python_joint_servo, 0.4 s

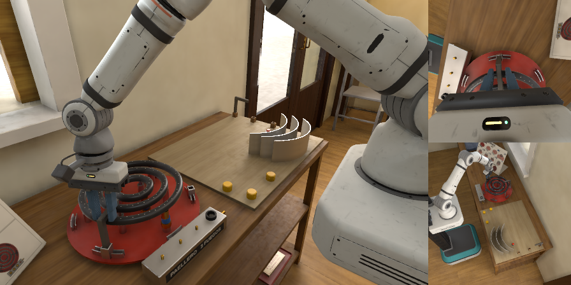R joints -34 52 86 9 41 -90, 556 367 125, -5 9 -99, 89 46 0, 26. Torso joints 576. Base. Camera 96 593 535, 52 -72 -46, -81 -59 0
arm.servo_j([-0.599, 0.916, 1.502, 0.159, 0.718, -1.573])
arm.gripper.move(0.026)
torso.move(0.576)
base.move(0.000, 0.000, 0.000)

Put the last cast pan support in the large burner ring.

arm.servo_j([-0.565, 0.826, 1.568, 0.137, 0.727, -1.531])
arm.gripper.move(0.029)
